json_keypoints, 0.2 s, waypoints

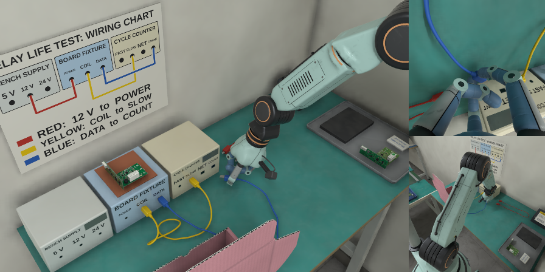R 524 209 832, 21 26 -94, 56 76 34, 20, tips 0 28 103, 9 6 142, -15 -1 144. Base. Camera -19 764 1681, 57 -48 -67, -64 -77 0
{"arm": {"points": [499.2, 177.3, 945.0, 513.3, 193.4, 825.3, 535.6, 223.9, 838.7], "thumb": [0.0, 28.4, 102.5], "index": [8.7, 5.6, 142.1], "middle": [-15.2, -1.4, 144.0]}, "base": [0.0, 0.0, 0.000]}

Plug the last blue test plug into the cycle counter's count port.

{"arm": {"points": [494.2, 184.0, 965.9, 513.5, 200.8, 848.1, 530.0, 217.5, 855.7], "thumb": [0.0, 28.4, 102.6], "index": [-10.0, 0.0, 129.6], "middle": [5.5, -1.2, 134.1]}}
